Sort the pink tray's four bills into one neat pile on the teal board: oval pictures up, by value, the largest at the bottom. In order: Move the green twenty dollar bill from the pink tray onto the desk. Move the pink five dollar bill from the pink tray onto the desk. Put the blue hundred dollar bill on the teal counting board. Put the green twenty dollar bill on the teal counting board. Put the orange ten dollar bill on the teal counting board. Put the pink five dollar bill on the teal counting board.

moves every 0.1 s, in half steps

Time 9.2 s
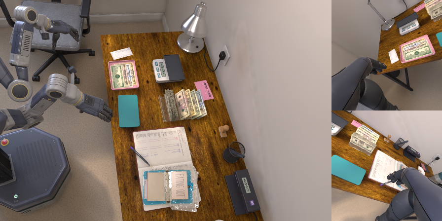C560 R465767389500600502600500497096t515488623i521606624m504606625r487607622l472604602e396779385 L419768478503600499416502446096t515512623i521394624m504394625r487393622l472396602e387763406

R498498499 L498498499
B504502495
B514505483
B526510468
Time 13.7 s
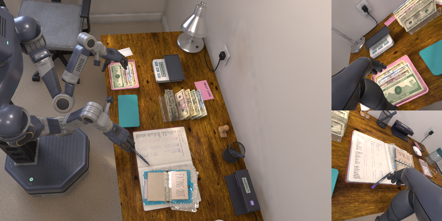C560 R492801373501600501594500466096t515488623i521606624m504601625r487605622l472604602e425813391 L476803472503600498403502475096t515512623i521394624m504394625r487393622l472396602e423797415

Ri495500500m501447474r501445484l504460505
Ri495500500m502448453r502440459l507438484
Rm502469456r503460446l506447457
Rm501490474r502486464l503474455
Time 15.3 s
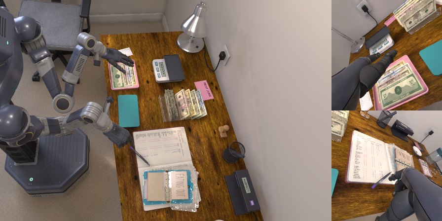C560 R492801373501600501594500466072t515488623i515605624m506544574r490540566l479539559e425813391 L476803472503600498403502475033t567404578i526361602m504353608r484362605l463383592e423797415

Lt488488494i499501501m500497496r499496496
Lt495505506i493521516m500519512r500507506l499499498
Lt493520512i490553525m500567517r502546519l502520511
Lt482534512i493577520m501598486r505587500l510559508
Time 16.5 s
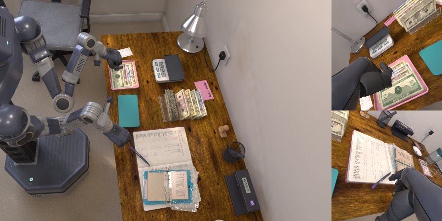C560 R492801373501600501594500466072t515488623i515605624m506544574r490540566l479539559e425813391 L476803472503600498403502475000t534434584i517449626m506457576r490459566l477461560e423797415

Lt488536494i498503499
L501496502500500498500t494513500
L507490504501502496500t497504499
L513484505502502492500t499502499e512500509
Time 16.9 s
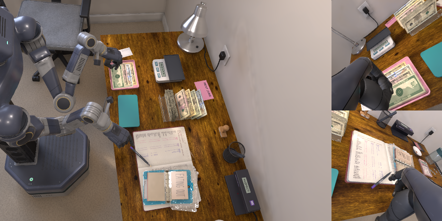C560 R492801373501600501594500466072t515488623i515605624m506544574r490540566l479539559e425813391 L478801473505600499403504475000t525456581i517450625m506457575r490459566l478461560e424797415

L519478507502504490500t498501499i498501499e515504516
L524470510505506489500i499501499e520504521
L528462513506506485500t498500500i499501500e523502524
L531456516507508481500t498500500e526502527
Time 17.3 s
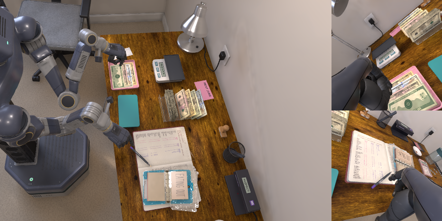C560 R492801373501600501594500466072t515488623i515605624m506544574r490540566l479539559e425813391 L484794475515599502403515480000t523456580i517451625m506457575r490459566l478461560e428797419

L535450519509510480500e529502534
L537444519511510478500e530504538
L536440521513510479500i500501500e532504545
L534434521516512477500t499500500e533502551
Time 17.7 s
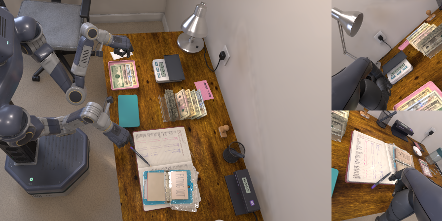C560 R492801373501600501594500466072t515488623i515605624m506544574r490540566l479539559e425813391 L493781480530595509406531490000t522456580i517452625m506457575r490459566l478461560e435798427

L532430520518516478500e533502557
L530430522520516478500e530504565
L528432521522516479500e526504570
L526434519526518479500e523506576
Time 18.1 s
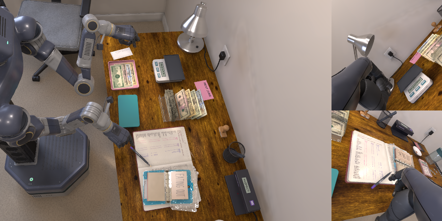C560 R492801373501600501594500466072t515488623i515605624m506544574r490540566l479539559e425813391 L501766485547586519412546507000t521456580i517453624m506457575r490459566l478461560e442798441

L523438516529520484500e519504581
L517446514530520487500e514502586
L513456513529522491500e505504588
L512468511530522495500e498504592
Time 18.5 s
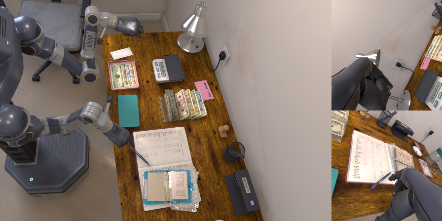C560 R492801373501600501594500466072t515488623i515605624m506544574r490540566l479539559e425813391 L505754489557577529419548532000t521456580i517453624m506457575r490459566l478461560e446798460

L510480511531522499500e491502595
L507494512530522505500e485502595
L503506513527522509500e475500595
L501516513524524510500e467500593
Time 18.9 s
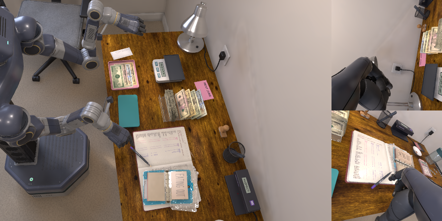C560 R492801373501600501594500466072t515488623i515605624m506544574r490540566l479539559e425813391 L507754492559572537424535555000t521456580i517453624m506457575r490459566l478461560e443798481

L498518508520526509500e461496591
L495516503517528508500e456490588
L492518500510528509500e451486585
L486524499506528510500e443486581
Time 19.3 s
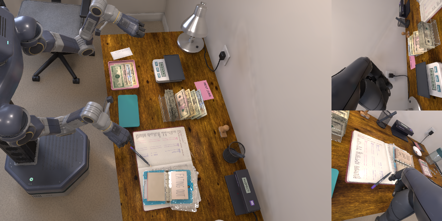C560 R492801374501600501594500466072t515488623i515605624m506544574r490540566l479539559e425813391 L506759492561572533435522573000t521456580i517453624m506457575r490459566l478461560e434796500

L479530501499528512500e438484578
L472536504494526515500e434484570
L466542506489522518500e430484561
L461544509485518519500e425484554
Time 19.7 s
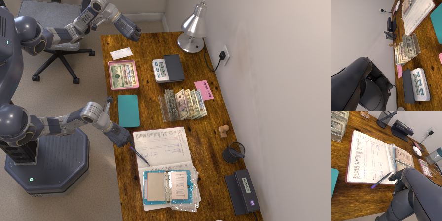C560 R492801374501600501594500466072t515488623i515605624m506544574r490540566l479539559e425813391 L500768493556581519446518582000t521456580i517453624m506457575r490459566l478461560e419793516

L458544512483514519500e425484548
L455542514479510520500e425484539
L455540514477508519500e426484532
L454536513475504517500e428484526
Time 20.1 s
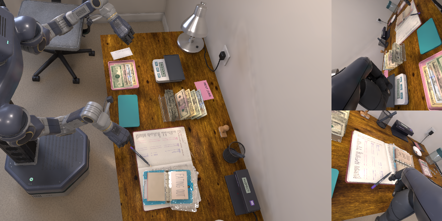C560 R492801374501600501594500466072t515488623i515605624m506544574r490540566l479539559e425813391 L490778496545589502449524583000t521456580i517453624m506457575r490459566l478461560e403789525

L453530515473500516500e431484520
L457526516473500516500e437484515
L459522515476498515500e444488509
L464518514477496511500e447488506
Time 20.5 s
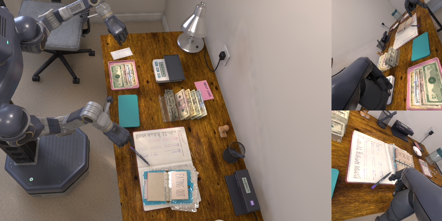C560 R492801374501600501594500466072t515488623i515605624m506544574r490540566l479539559e425813391 L481784499534593485445533577000t521456580i517453624m506457575r490459566l478461560e388786529

L466514512477494509500e450488504
L470512511480494507500e458490502
L475510510484496506500e467492500
L479506509486496505500e473492500
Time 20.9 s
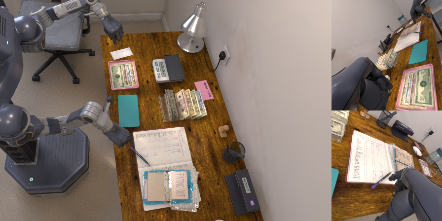C560 R492801374501600501594500466072t515488623i515605624m506544574r490540566l479539559e425813391 L475787502530591473440540569000t521456580i517453624m506457575r490459566l478461560e378784529

L484504506488496505500e480494499
L489502503493496504500e488496499
L494500501e494498501
hold
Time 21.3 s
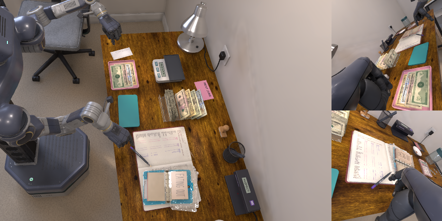C560 R492801374501600501594500466072t515488623i515605624m506544574r490540566l479539559e425813391 L473787503529591469438542566000t521456580i517453624m506457575r490459566l478461560e375783529

hold
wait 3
L497498497
L495496495
hold
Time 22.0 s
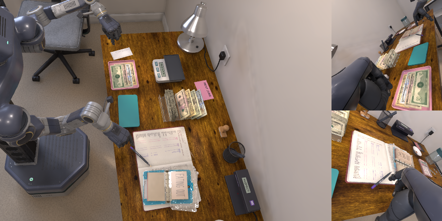C560 R492801374501600501594500466072t515488623i515605624m506544574r490540566l479539559e425813391 L473787502529591469438542566000t521456580i517453624m506457575r490459566l478461560e375783529

L499498498
hold
hold
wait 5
R493498513501498496500t500504501i500491502 L499500498
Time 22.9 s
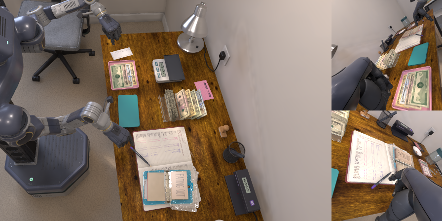C560 R492801374501600501594499466071t515488623i515605624m506544574r490540566l479539559e425813391 L473787502529591469438542566000t521456580i517453624m506457575r490459566l478461560e375783529

R485498529500496492500t500512502i500483502 L500504498
R477498546500496490500t500511501i500484501 L500506500
R474496555501494488500t500513500i500489500 L500506500
R472496563501494486500t500510500i500489500 L500506498
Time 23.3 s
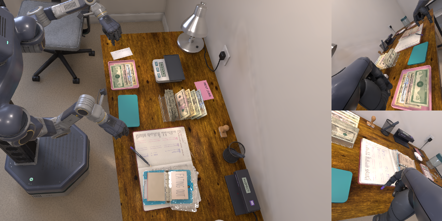C560 R488801385510600501595491470048t515502624i515587625m506544574r490540566l479539559e418816390 L473789503529591469438542566000t521456580i517453624m506457575r490459566l478461560e375784529

R469496567502494484500t500511500i500488500 L500506498
R467498570500492484500t500512500i500489500 L502506499
R467498570500492484500t500511500i500488500 L502508499
R468498571501492486500t500510500i500495500 L502508499
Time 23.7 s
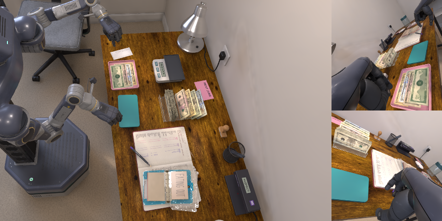C560 R481800401522598502595479475027t515516625i515573626m506544574r490540566l479539559e409820386 L474791503529591469438542566000t521456580i517453624m506457575r490459566l478461560e375785528

R468496571501492486500t500509500i500494500 L502508499
R467498568502492484500t500509500i500496500 L502510499
R467498568502492484500t501506499i501489498m500500499r500500499 L500510498
R469498569502492484500t500502500i500498500m500500501r499500500 L500510498
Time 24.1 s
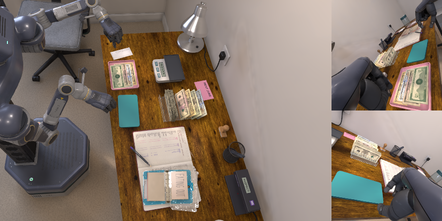C560 R475800417533594504593468480014t516525624i516565625m506544574r490540566l479539559e404822383 L474793503529591469438542566000t521456580i517453624m506457575r490459566l478461560e376786528

R468498571500492484500t500507498i500492498m501500500r500500499 L502510499
R468502571500492484500t501518495i502485495m500500497r500500497l500500498 L504512499
R469504569502492484500t499501500i499502500m500501500r501500500l500500501e483498502 L502512499e500502498
R467508568502494484500i499508502m500500501r500500501l500500501 L502512499e499502498
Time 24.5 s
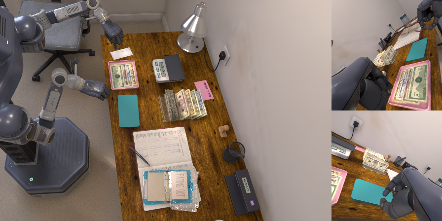C560 R469800432544589507589457485003t515534622i516559623m506544573r491540565l479539559e400822383 L475796503529591469438542566000t521456580i517453624m506457575r490459566l478461560e376788527

R467510568502494484500t499490503m500500502 L502510500e500504498
R469514569499492485500 L502512500e501506496
R469516569499492485500 L502512499e501506496
R470518565502492484500 L500510498e500506498
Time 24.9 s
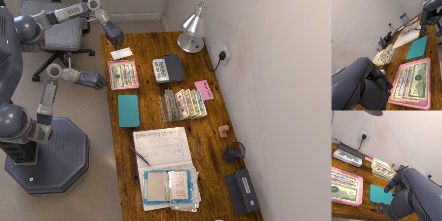C560 R463803448554584509584447490014t515526624i515567625m506544574r490540566l479539560e399822384 L476799503529591469438542566000t521456580i517453624m506457575r490459566l478461560e376788526

R470520565502492484500 L500508498e500506498
R474520557501494488500 L500508498e500504498
R478518550500494490500 L500508498e501504496
R483516537502494492500 L500508498e501506496
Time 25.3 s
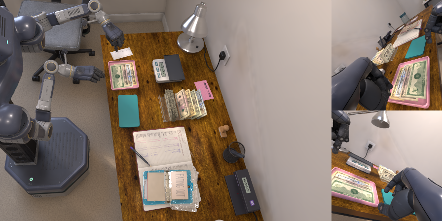C560 R458807461561578512579439494014t515526625i515567625m506544574r490540566l479539560e398821386 L477801503529591469438542566000t521456580i517453624m506457575r490459566l478461560e376790526

R486510525502496492500 L502506499e500504498
R491504512 L500506498e500504498
L500506500e500504498
L500506500e500504498
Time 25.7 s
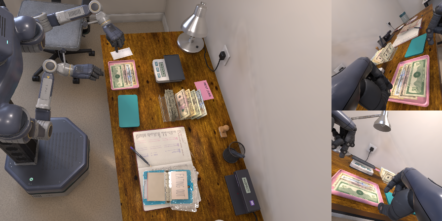C560 R457808463563576513577437494014t515526625i515567625m506544574r490540566l479539560e397821387 L477803504529591470438542566000t521456580i517453624m506457575r490459566l478461560e377790525

L500506498e500502498
L500504498e500502498
L499504498e500504498
L499502498e500502500
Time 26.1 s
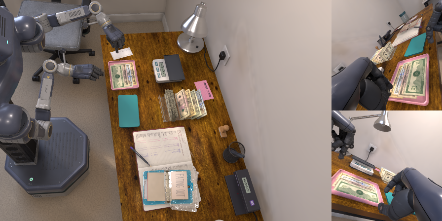C560 R457809463563577513578437494014t515526625i515567625m506544574r490540566l479539560e397821387 L477804503529591469438542566000t521456580i517453624m506457575r490459566l478461560e377791525

L499502498e500502500
hold
hold
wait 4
R497498497
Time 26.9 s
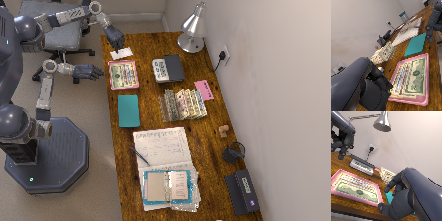C560 R457808463563577513578437494014t515526625i515567625m506544574r490540566l479539560e397821387 L477805503529591469438542566000t521456580i517453624m506457575r490459566l478461560e377791525

hold
hold
hold
L490518481499500498500
L480540464
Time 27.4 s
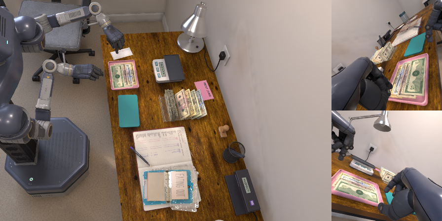C560 R457808463563577513578437494014t515526625i515567625m506544574r490540566l479539560e397821387 L477806502529590469438543566000t521456580i517453624m506457575r490459566l478461560e376793524

L472552454500498500500e465536465
L472554454e466532463
L479548466e477528468
R500500498 L489540479
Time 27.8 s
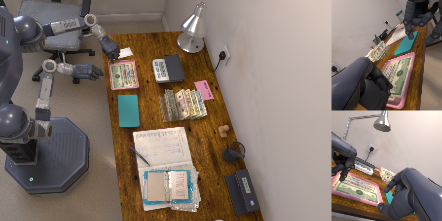C560 R457808463563577513578437494014t515526625i515567625m506544574r490540566l479539560e397820387 L472818494530590469437543565000t521456580i517453624m506457575r490459566l478461560e369800516

L494536490
L497532497
L499518498
L499504498
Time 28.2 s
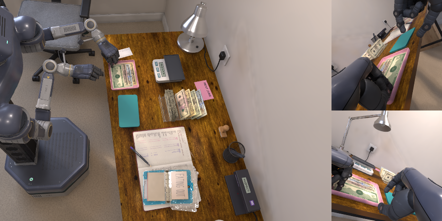C560 R457808463563577513578437494014t515526625i515567625m506544574r490540566l479539560e398821387 L471824493530590469437543565000t521456580i517453624m506457575r490459566l478461560e368804513

hold
hold
R505502497 L500502498i500499500
R513504497500498498500 L501502496
R519506496501498496500 L502500490i500498501
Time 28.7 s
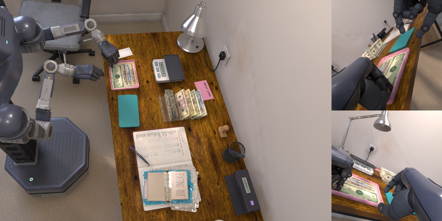C560 R459809463563576513577437495014t515526625i515567625m506544574r490540566l479539560e398821386 L471824492530590469437543565000t521456580i518454624m506457575r490459566l478461560e368803513

R521506497501498496500 L502500482
R522506495501498494500 L504500476
R524508495501496494500 L504500476i499497501
R526508496501496494500 L504502476i499497501
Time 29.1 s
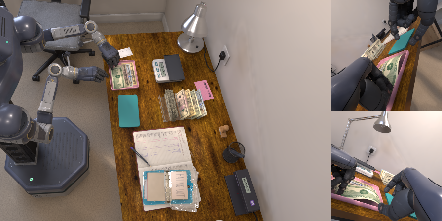C560 R464811463566574515575434496014t515526625i515567625m506544574r490540566l479539560e399822384 L472824489529590469437543565000t521456580i517453624m506457575r490459566l478461560e369804512

R524508495 L502500474e498500500
R520508495501498496500 L502500474
R515506496503498497500 L503500480
R513504497503498497500 L501500486
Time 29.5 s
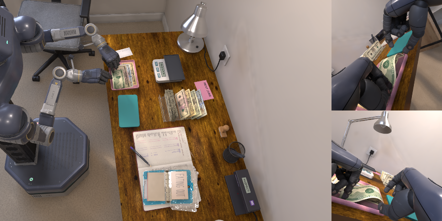C560 R469812462568572517573432497014t515526625i515567625m506544574r490540566l479539560e400823382 L473824484529591469437543565000t521456580i517451625m506457575r490459566l478461560e369805512

R511502497
R505500497500500498500
Li500501500
R498500500
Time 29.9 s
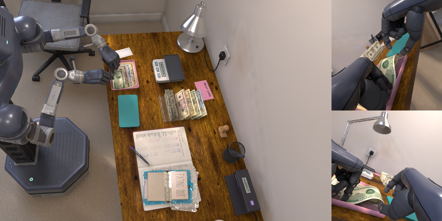C560 R470813462568571517572431496014t515526625i515567625m506544574r490540566l479539560e400823381 L473824484529590469437543565000t521456580i517451625m506457575r490459566l478461560e369805512

hold
R500500498 Li500502499
R511510498 L499500498
R522522501
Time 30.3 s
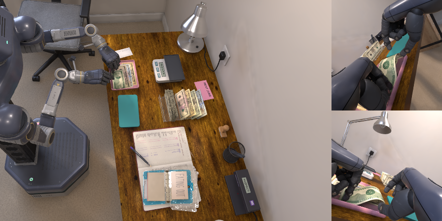C560 R471814462569571517572431496014t515526625i515567625m506544574r490540566l479539560e401823381 L473824483530590469437543565000t521456580i517451625m506457575r490459566l478461560e369805512

R530520505 Li500499500
R531510509
R523506516 Li499498501
R516506520 Li500503500
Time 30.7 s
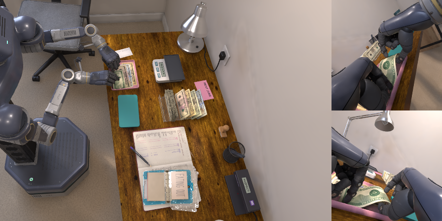C560 R478817464568571517572431496014t515526625i515567625m506544574r490540566l479539560e402822383 L473824483529590469437543565000t521456580i517450625m506457575r490459566l478461560e369805512

R511504523 Li500501500
R504502526 L500500500i501504499
R500500527 L496496509
R498500526t500505500i500496500 L493488521i501504499
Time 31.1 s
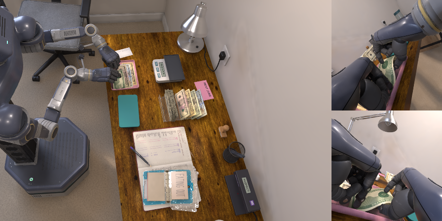C560 R479818470569571517572431496014t515526625i515567625m506544574r490540566l479539560e404820388 L473824484529590469437543565000t521456580i517452625m506457575r490459566l478461560e369805512

R496498516t500506500i500495500 L493472527i500503499
R495498505t500506500i500495500 L497456528i499500500
R494498501t500505500i500495500 L507444539i499498501
R494498499t500505500i500495500 L517442549e525460543
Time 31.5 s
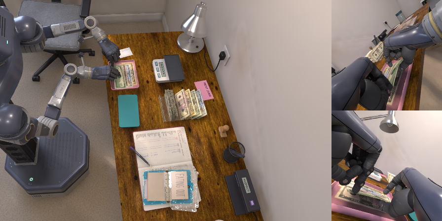C560 R479818473569571517572431496005t515532625i515561626m506544574r490540566l479539560e404819390 L473815492529590469437543565000t521456580i517454624m506457575r490459566l478461560e371800517

R494498501t500505500i501494500 L524446553e528456544
R494498501t500505500i501494500 L525452551
Rt500505500i501494500 L519462540
R494496499t500505500i501494500 L512472526
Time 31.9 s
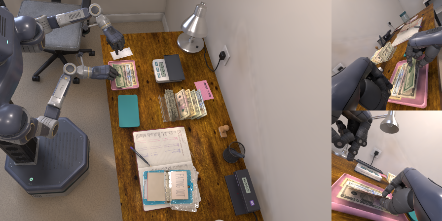C560 R478818473568571517572431496000t515538625i516555626m506544574r490540566l479539560e404819390 L478805502529590469437543565000t521456580i517453624m506457575r490459566l478461560e377792524

R494496501t500505500i501494499 L505486512
R494498501t500506499i501493498 L501494502
R494498499t500507499
R494496499t500505498i500495498
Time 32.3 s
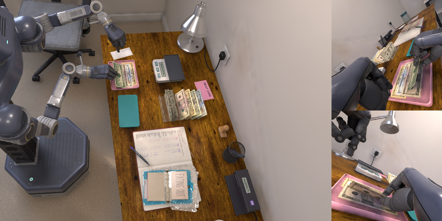C560 R477818474568571517572431496000t515540625i517553626m506544574r490540566l479539560e403819391 L479803504529590469437543565000t521456580i517453624m506457575r490459566l478461560e378791525

R496482499t500506498i501494498m500500498r500500498l500500498
R499466498i501493498m500500497r500500497
R501456494498500508500m500500497l500500497
R502452490496500516500m500500497r500501498
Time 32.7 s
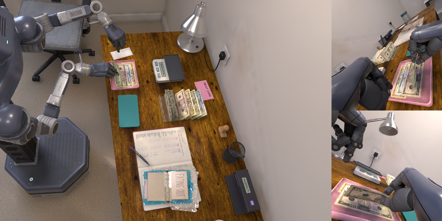C560 R477812473567573517574433497000t515540625i516553626m506544572r490540564l479539558e403818392 L479803504529590469437543565000t521456580i517453624m506457575r490459566l478461560e378791525

R505446487495500519500r500501498l500501498
R506442485492500523500
R505450487495500521500e499476539
R502462490496500516500
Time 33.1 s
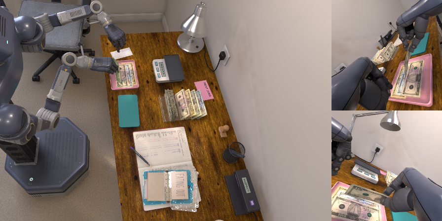C560 R478801471554583514584445499000t515539625i516552626m506544570r490541562l478540556e404814399 L479803504529590469437543565000t521456580i517453624m506457575r490459566l478461560e378791525

R499480494498500508500
R499492496
R499498498
hold
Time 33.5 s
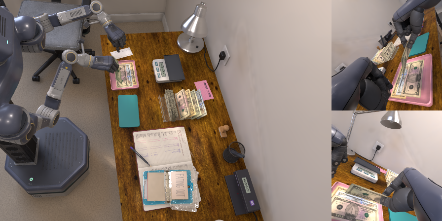C560 R478799470551585513586448500000t515539625i516552626m506544570r490541562l478540556e404812401 L479803504529590469437543565000t521456580i517453624m506457575r490459566l478461560e378791525

hold
hold
hold
R500498492496492501500
R500496484492486500500
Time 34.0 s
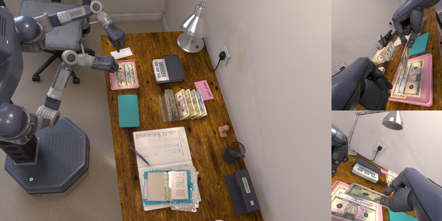C560 R478799469551585513586449504000t515539625i516552626m506544570r490541562l478540556e404813401 L479803504529590469437543565000t521456580i517453624m506457575r490459566l478461560e378791525

R502494474488480499500
R502492467486474499500
R502490466484470500500
R502490466484468500500
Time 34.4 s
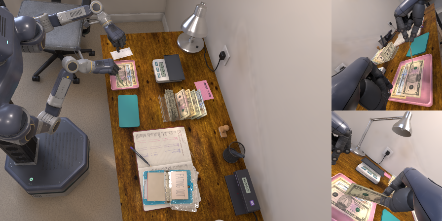C560 R478797463548587513582450527000t515540625i516552626m506544570r490541562l478540556e405816395 L479803504529590469437543565000t521456580i517453624m506457575r490459566l478461560e378791525

R503490464484468500500
R501492463482468500500
R502492466482468500500
R502492466482468500500
